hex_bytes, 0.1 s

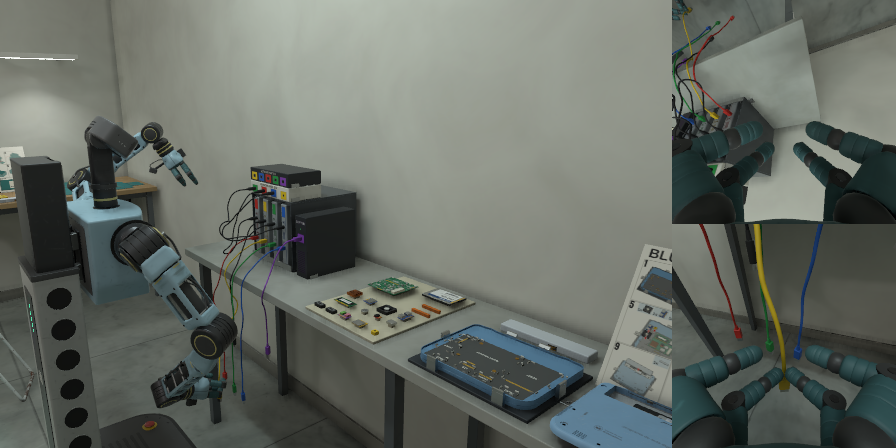R -383 888 1500, 50 35 80, 85 0 -53, 36, tips 19 -26 111, 19 26 111, -19 8 129, -19 -8 128. L -539 309 1905, 50 85 16, -31 0 95, 37, tips 19 27 111, 19 -26 111, -19 -18 131, -19 19 131. Base. Camera 1324, 0 24 97, 100 1 0

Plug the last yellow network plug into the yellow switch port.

800800800800800800AC5800800800800800800800800800800800800800800800800800800AAE800800800800800800800800800800800800800800800
